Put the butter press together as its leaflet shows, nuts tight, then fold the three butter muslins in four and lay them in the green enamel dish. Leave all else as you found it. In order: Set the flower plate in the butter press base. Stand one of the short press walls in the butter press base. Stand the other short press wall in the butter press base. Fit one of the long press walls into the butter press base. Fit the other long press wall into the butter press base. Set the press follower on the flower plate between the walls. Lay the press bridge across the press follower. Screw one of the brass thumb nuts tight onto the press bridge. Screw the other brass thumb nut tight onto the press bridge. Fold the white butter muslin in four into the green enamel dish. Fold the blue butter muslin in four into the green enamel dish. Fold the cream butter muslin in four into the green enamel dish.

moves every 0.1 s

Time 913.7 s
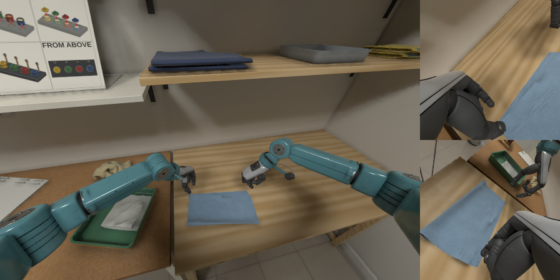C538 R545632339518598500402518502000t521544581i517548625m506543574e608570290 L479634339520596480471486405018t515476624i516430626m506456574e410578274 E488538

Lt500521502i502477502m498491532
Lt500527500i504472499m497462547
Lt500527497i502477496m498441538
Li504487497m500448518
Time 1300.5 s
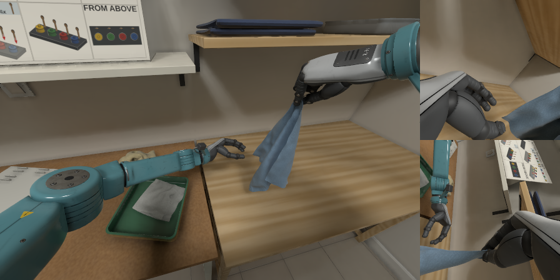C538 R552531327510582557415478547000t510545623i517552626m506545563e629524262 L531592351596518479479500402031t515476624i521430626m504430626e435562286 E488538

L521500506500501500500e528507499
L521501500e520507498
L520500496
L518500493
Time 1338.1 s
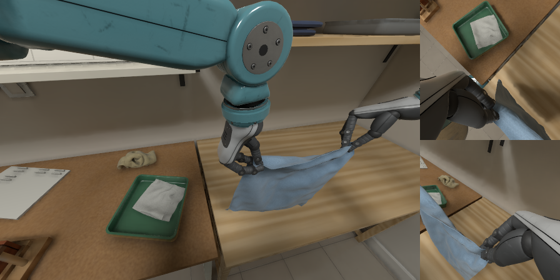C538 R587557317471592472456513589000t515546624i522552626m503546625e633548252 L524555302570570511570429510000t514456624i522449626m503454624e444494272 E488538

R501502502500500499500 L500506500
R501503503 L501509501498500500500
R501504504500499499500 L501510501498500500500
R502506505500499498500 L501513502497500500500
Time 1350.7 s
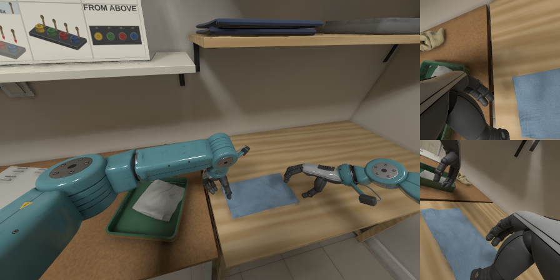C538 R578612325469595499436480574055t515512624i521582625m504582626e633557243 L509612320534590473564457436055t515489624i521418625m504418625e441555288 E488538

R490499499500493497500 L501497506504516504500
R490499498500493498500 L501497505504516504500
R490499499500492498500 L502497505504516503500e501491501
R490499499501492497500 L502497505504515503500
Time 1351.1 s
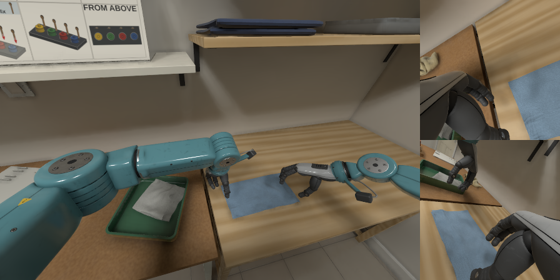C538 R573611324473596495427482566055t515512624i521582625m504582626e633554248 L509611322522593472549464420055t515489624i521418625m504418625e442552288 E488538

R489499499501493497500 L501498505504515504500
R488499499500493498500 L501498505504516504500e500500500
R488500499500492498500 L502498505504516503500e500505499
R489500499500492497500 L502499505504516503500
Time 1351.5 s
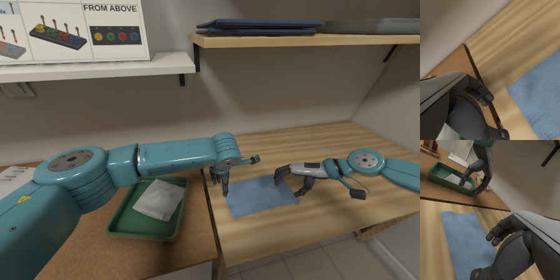C538 R569611324477597493420485558055t515512624i521582625m504582626e632549254 L509610324511596473530471409056t515489624i521418625m504418625e443552288 E488538

R489500498501492497500 L502500505505516502500
R488500498501492498500 L501501505504516500500
R487500498501492499500 L501500505504516499500
R487501499501492498500 L502500505504516499500
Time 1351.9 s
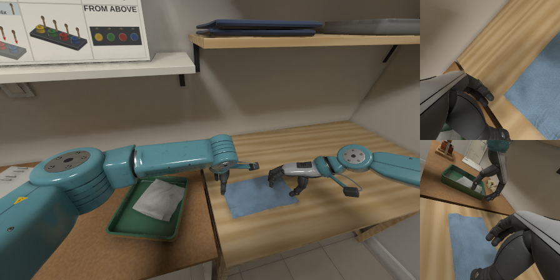C538 R564611323481598492413487547055t515512624i521582625m504582626e631544261 L509610327504597478508477403056t515489624i521418625m504418625e440552288 E488538

R487501498501492498500 L502501505504516499500
R486501498501492498500 L503502505503516499500e492506499
R486501498502492498500 L503502504503516499500e493511498
R485502499502492498500 L503502505504516499500
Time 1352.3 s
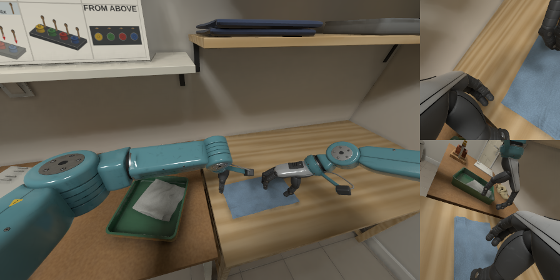C538 R558612322486599492407489536055t515512624i521582625m504582626e628538269 L510611329500598482484482403056t515489624i521418625m504418625e437554288 E488538

R485502498501492498500 L503502505504517499500
R485503498501492498500 L503503505504517499500
R485503498501491499500 L504503505504516499500
R484503498501491499500 L504503505504516499500
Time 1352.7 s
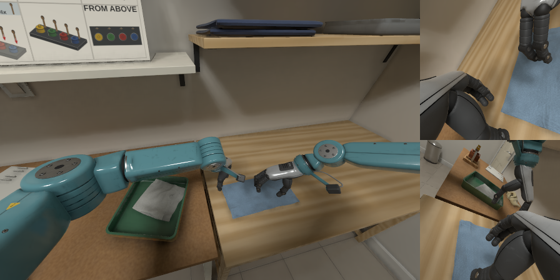C538 R552613321489599492403491524055t515512624i521582625m504582626e624534277 L512612331497599489460489409056t515489624i521418625m504418625e435556288 E488538

R485503498501492498500 L504503504503516499500
R484503498502492498500 L504503504503516499500
R484503498502492498500 L504503504504516499500
R484504498501492498500 L504504504503516499500
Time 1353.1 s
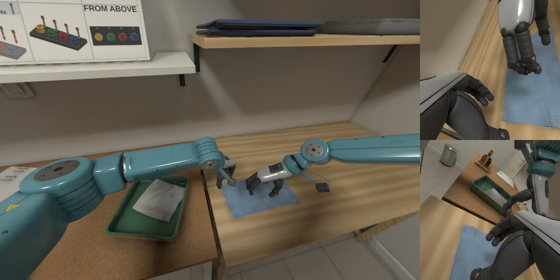C538 R545615320493600493401494512055t515512624i521582625m504582626e619531284 L514613333496600495439494421056t515489624i521418625m504418625e434557287 E488538

R484505498501491498500 L504505505502516498500
R484506498502491499500 L504506505502517498500
R483508498502491499500 L504508505501517498500
R483509498502491499500 L505510504501516498500
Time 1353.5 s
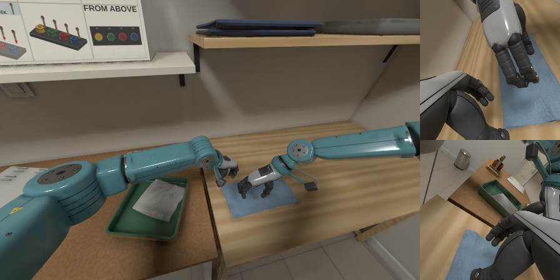C538 R538617320496600495400496499055t515512624i521582625m504582626e612531291 L515616336498600498422497438056t515489624i521418625m504418625e434559287 E488538

R484510498502491499500 L506512504501516499500
R485510498502492499500 L506511503501515499500
R486510498502493499500 L505511503501513499500
R487509498502493499500 L504511503501512499500e510505499
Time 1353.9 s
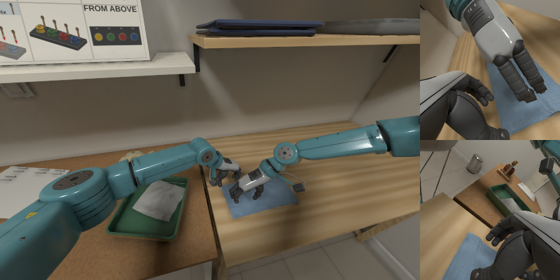C538 R532622319499600497401498487055t515512624i521582625m504582626e606532298 L518621337500600499410499456056t515489624i521418625m504418625e439563286 E488538

R489508499502494499500 L503510503501511499500e510503500
R490508498501495499500 L503508503501509499500e510502499
R491506499501496499500 L503507502501508499500
R492505499501496499500 L503506501501507500500
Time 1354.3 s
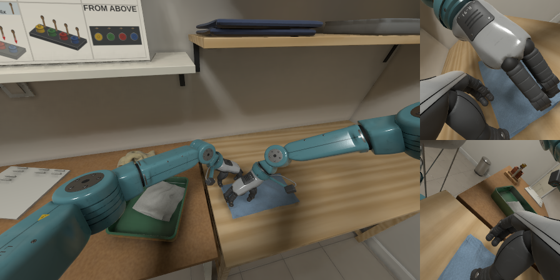C538 R527625318500600499402500479055t515512624i521582625m504582626e600533302 L519624338501600500405501469056t515489624i521418625m504418625e443565286 E488538

R494505499 L502505501500505500500
R496504499500498500500 L501504501500504500500
L501502500
L501501500
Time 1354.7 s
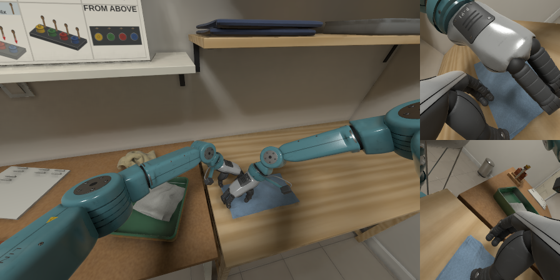C538 R525626318501600500403501475055t515512624i521582625m504582626e598534303 L520626338501600501403501475056t515489624i521418625m504418625e446566285 E488538

hold
hold
hold
R500501501 L500501500
R500503501 L500503500
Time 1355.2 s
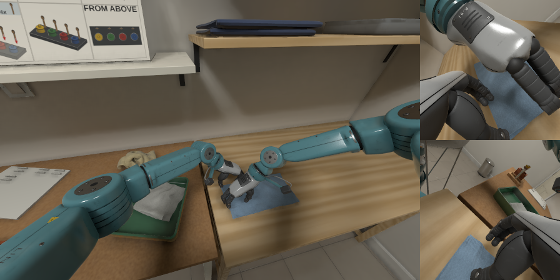C538 R525627318501600500403501476055t515512624i521582625m504582626e598534303 L520627339501600501403501475056t515489624i521418625m504418625e446566285 E488538

R500506500501500500500e495499503 L500505500
R501507500e493498504 L501507500
R501507501e495499503 L501507500
R501507501e494499503 L501507500
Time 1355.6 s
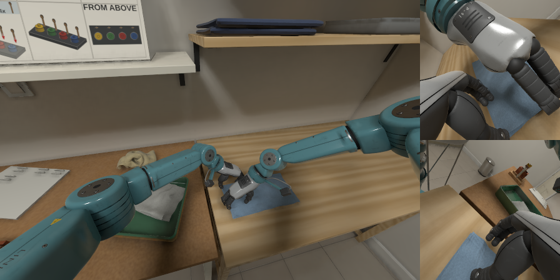C538 R526629318501600501403501476055t515512624i521582625m504582626e596534304 L520629338501600501403501475056t515489624i521418625m504418625e447567284 E488538

R500507501e494498503 L501507500
R500507500e495501503 L501507500
R500506500e495500503 L500506501
R501504501 L500504501
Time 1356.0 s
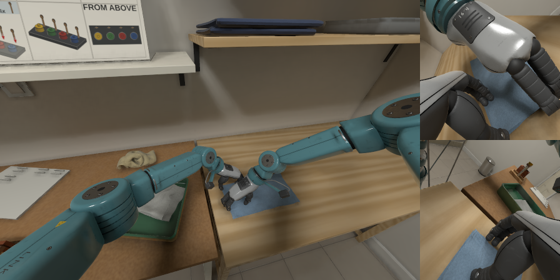C538 R526632318501600501403501476055t515512624i521582625m504582626e594534305 L521632339501600501403501475056t515489624i521418625m504418625e449568284 E488538

L500502500
R500501499
hold
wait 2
R500501500 L500501500
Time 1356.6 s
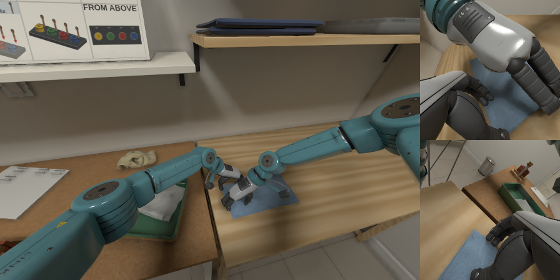C538 R526632318501600501403501476055t515512624i521582625m504582626e594534305 L521632339501600501403501475056t515489624i521418625m504418625e449569284 E488538

R500502500
R500503501 L500502500
R500503501
R500503500 L500502500
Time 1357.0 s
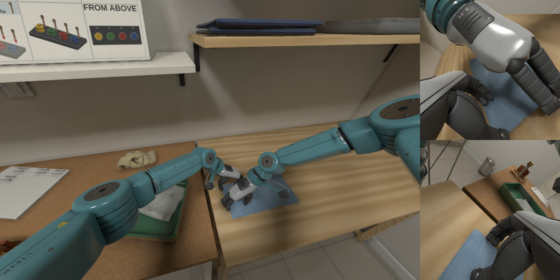C538 R526633318500600501403501475055t515512624i521582625m504581625e594535306 L520633339501600501403501475056t515489624i521418625m504418625e450569283 E488538

R501503500
hold
R501503500500500499500 L500502500
hold
Rm499501500
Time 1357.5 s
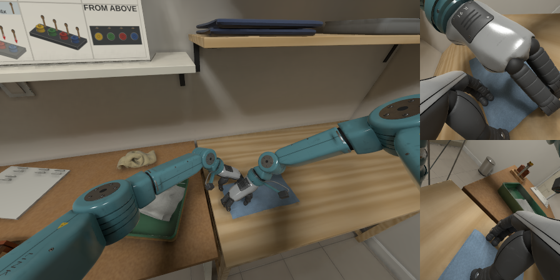C538 R526633318501600501403501476055t515511624i521582625m504581625e594534306 L521633339501600501403501475056t515489624i521418625m504418625e450569283 E488538

L500502500499500500500
Li501500500
Ri501500500 Lt501499500
Lm500500501
Lt501499501
L500503500500500501500
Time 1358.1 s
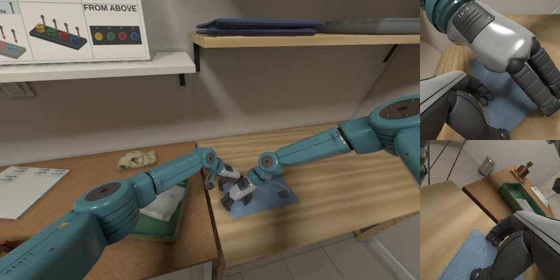C538 R526633318501600501403501476056t515511624i521582625m504582625e594535306 L521633339501600500403501475055t515488624i522418625m504418625e450569283 E488538

R501503500500499500500 L500503500
Rt500501500m500501500 L500503500
Rt500501501 L500502500499500501500
Li499500500m500499500
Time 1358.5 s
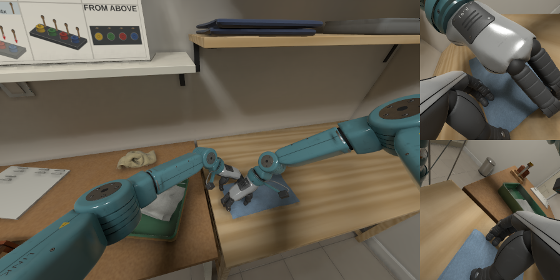C538 R526633319500600501403500475056t516512624i522582625m504582625e593534306 L521633339500600500403500475055t515488625i522418625m504419625e451569284 E488538

Rt499501501m501501501 L500503500t500499499
Rm501500500 Lt500500499m500498500
Rt499500500i499500500m500499500
Rm500499500 Lm500498501
hold
Rt499500499
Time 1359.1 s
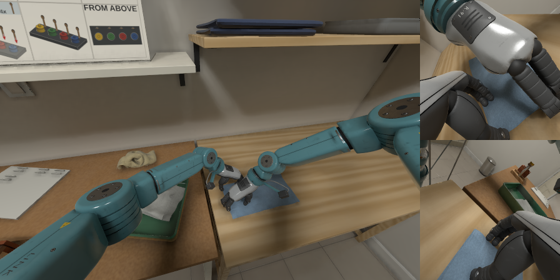C538 R526633319501600501403501475055t515512625i521582625m504582625e593534306 L521633339501600500403500475055t515488624i521418625m504419625e451569283 E488538

Li501500500
Rt499502499i500497500m500497500 Lt500497500i500503500m500502500
Rt500505500i500495500m500495500 Lt500495500i500505500m500505500
L499503500500500500500t500495500i500505500
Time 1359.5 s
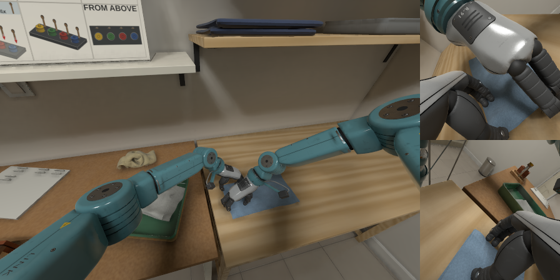C538 R526633319500600501403500475051t515513624i521580625m504579625e593534306 L521633339501600500403501475049t515485624i521421625m504421625e451569283 E488538

Rt500505500i500495500m500495500 Lt500496500i500505500m500505500
Ri500495500m500495500 Lt500496500i500505500m500505500
Rt500504500i500495500m500495500 Li500505500
Rt500504500m500495500 Lt500496500i500505500m500504500
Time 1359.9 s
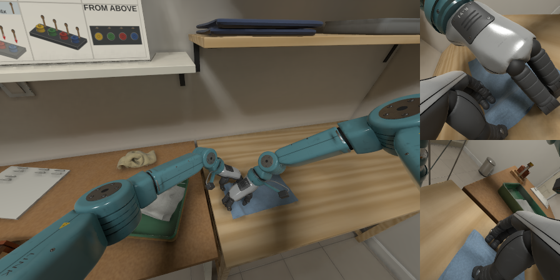C538 R526633319500600501403500475044t515516624i521577625m504573625e593534306 L521633339501600500403501475041t516482624i521426625m504427625e451569283 E488538

Rt500504500i500495500m500495500 Lt500496500i500505500m500504500
Rt500504500i500495500m500495500 Lt500496500i500505500m500504500
Rt500504500i500495500m500495500 Lt500496500i500505500m500504500
R501503500t500504500i500495500m500495500 Lt500496500i500505500m500504500
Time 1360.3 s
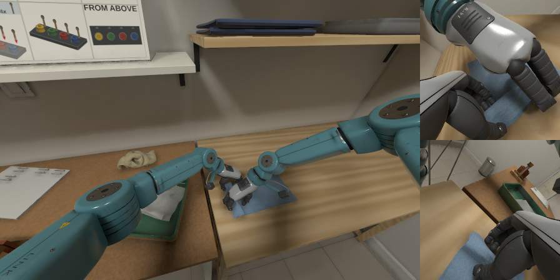C538 R526633319500600501403500475036t515519624i521574626m504567625e593534306 L521633339501600500403501475032t516478624i521430625m504431625e451569283 E488538

Rt500505500i500494500m500495500 Lt500496500i500505500m500504500
Ri500494500m500495500 Lt499496500i500505500m500504500
R501503500t500505500i500494500m500495500 Lt499495500i500505500m500504500
Rt500505500i500493500m500495500 Lt500495500i500505500m500504500
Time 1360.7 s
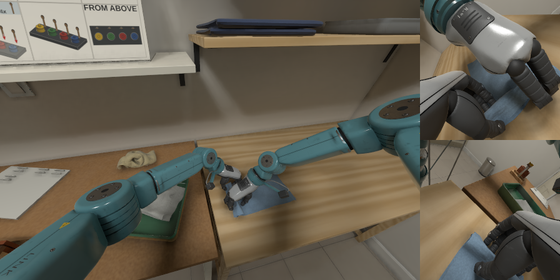C538 R526633319500600501403500475027t515524624i521570626m504561625e593534306 L521633339501600500403501475023t515474624i521435626m504436625e451569283 E488538

Rt500505500i500493499m500495500 Lt500495500i500506500m500504500
Rt500505500i500492499m500495500 Lt500495500i500506500m500504500
Rt500505500i500492499m500495500 Lt500495500i500506500m500504500
Rt500505500m500495500 Lt500495500i500506500m500505500
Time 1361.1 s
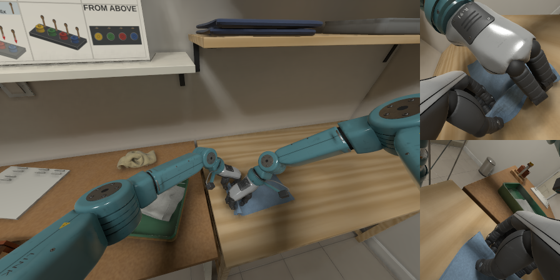C538 R526633319501600501403501475015t515528625i521561625m504555625e593534306 L521633339501600500403501475012t515468625i521441626m504441625e451569283 E488538

Rt500506500i500495500m500495500 L498503501t500495500i500507500
Rt500506500i500496500m500495500 Lt500494499i500507499m500505500
Rt500506500i500496500m500495500 Lt500494500i500508499m500505500
R500502499t500507500i500495500m500495500 Lt500495500i500507498m500505500
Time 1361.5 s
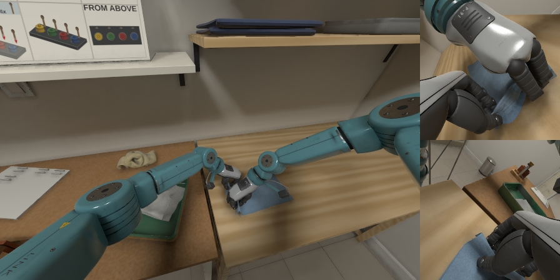C538 R526633319501600501403501475005t515533625i521556625m504550626e593534306 L521633339501600500403501475003t515464625i521447626m504446626e451569283 E488538

Rt500507499i500495500 Lt500494500m500505500
R500503499t500508499i500495500 Lt500498499i500503499m500506499
Rt501504499i500494499 L499503500t500496498m500504499
Ri500494499 Lt501484495i499510497m501505498
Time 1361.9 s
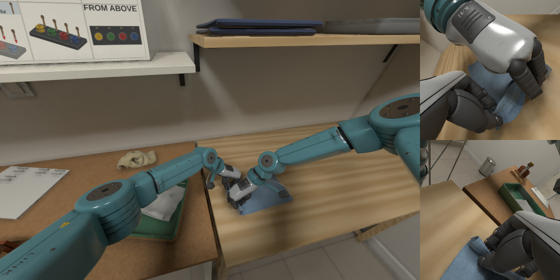C538 R526633319501600501403501475001t514534625i521552626m504548626e593534306 L521633339501600500403501475001t515465625i522448626m504449626e451569283 E488538

Rt501510497m500497498 Lt502472490i498516493m501507496
Rt502521493i499489495m501493496 Lt503465485i497521490m501510494
Rt504532487i498483491m501490494
R501503500t505535485i498481490m501488494 L499503500
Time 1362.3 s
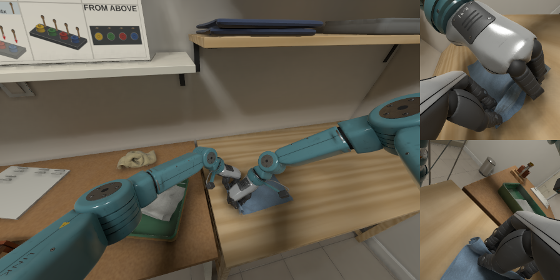C538 R526633319501600501403501475000t514535625i521551625m505549626e593534306 L521633339501600500403501475000t515463625i522449626m505449625e451569284 E488538

Rm500488493
Re495498502
Rt505533485
R500502499 L499501501
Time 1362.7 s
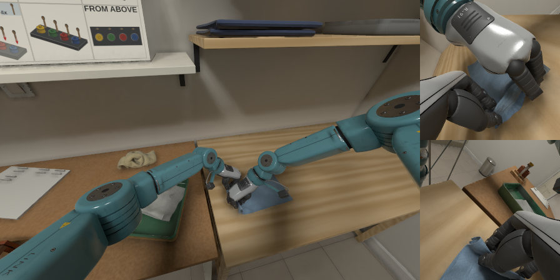C538 R526633319500600501403501475000t514536625i520551625m505549626e592533306 L521633339501600500403501475000t515463625i521448626m505449625e451569283 E488538

R500499499 L499499501
R500495499499501500500e504499498 L498495500
R500491499e505496497 L497490500500501501500
R499487499499501500500e506494496 L497486500
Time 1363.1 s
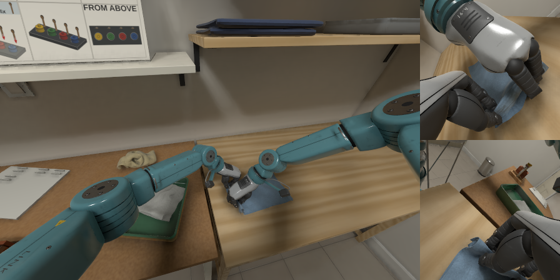C538 R525630318500600500403500476000t513536625i520550625m505550627e593532305 L520630338500600500403500476000t515463625i521448626m505449626e449568284 E488538

R497484499499501500500e506494496 L497483500
R496483499 L495482499
R495482499500501500500 L494482499500501500500
R493481498500501500500 L493481499
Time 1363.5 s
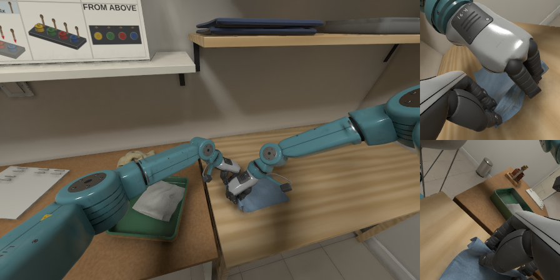C538 R524622318500600500403500477000t513536625i520550625m505551627e595528304 L518622338500600500403500477000t515463625i521448626m505449626e444564285 E488538

R492482498 L493482499500501500500
R492483498499501500500e500492498 L492482499500501500500
R491483498e501493498 L492483498
R490483497500501500500e499493499 L491483499500501500500
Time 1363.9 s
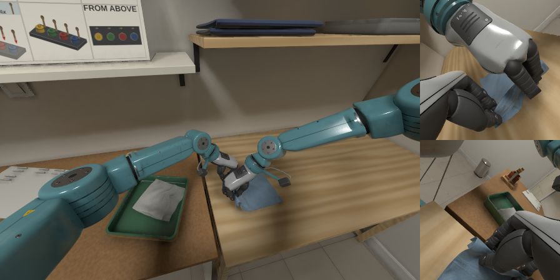C538 R520615317500600499402500478000t513536625i520550625m505551627e594524303 L515615337500600500402500478000t515463625i521448626m505449626e439561287 E488538

R490484497500501500500e498493498 L491484499
R490484498500502500500e497493499 L490484499500502500500
R490485498e496490499 L490484498
R488485498500502500500e494490500 L489485498499502500500
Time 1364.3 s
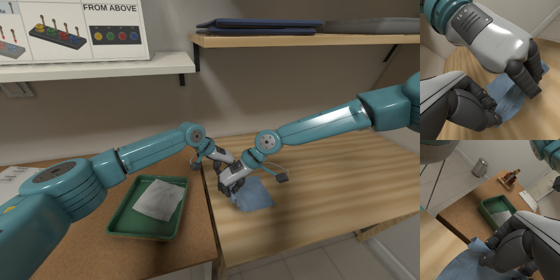C538 R515608316501600500402501480000t513536625i520550625m505551627e593520303 L511608336500600500402500480000t515463625i521448626m505449626e434558287 E488538

R488485497e495493500 L489485498
R488485497500502501500 L489485499500502500500
R488486497 L488486498
R487487498500501500500e494495501 L489487499500501500500
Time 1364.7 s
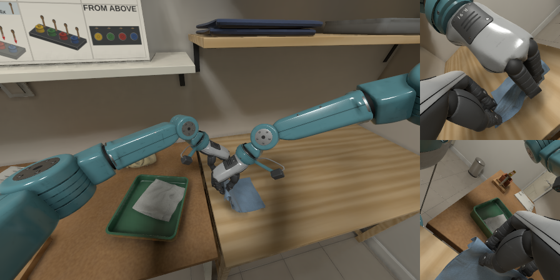C538 R510602315500600500402500483000t513536625i520550625m505551627e591516303 L506601336500600500402500482000t515463625i521448626m505449626e429555287 E488538

R489489498500501500500e495497501 L490489499500501500500
R492493498e496498501 L492492499
R494495499500501500500 L495495499500501500500
R497497499 L497497500
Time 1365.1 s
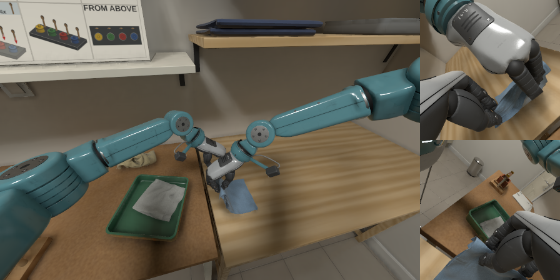C538 R507599315500600500401500484000t513536625i520550625m505551627e589515303 L503598335500600500401500484000t515463625i521449626m505449626e426553287 E488538

L498499500
R500500500
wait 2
R500499500 L500499500
Re502502499 Le500498502
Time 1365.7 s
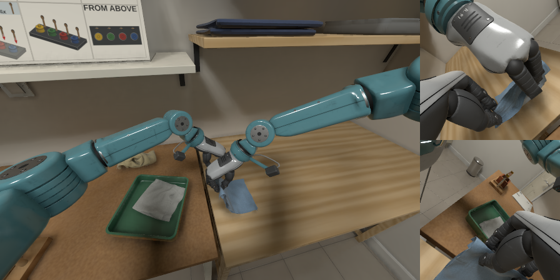C538 R506598315500600500401500484000t513536625i520550625m505551627e589514303 L503598335500600500401500484000t515463625i521448626m505449626e426553287 E488538

Re503503499 Le498501503
Re503504499 Le497504505
R500499500e503505498 Le497506506
Re504507498 L500498500e496508506
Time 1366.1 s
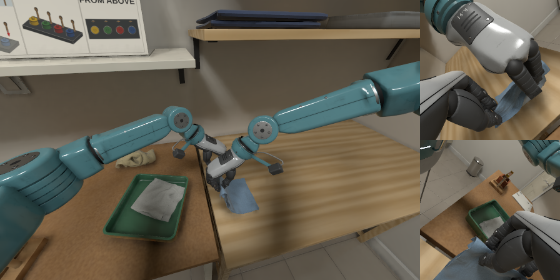C538 R507594313500600500401500484000t513536625i520550625m505551627e590512301 L503594333500600500401500484000t515463625i521449626m505449626e425550286 E488538

Re505509498 Le496509507
Re505510498 Le496510508
Re505511498 Le496510508
Re505511498 Le496510508
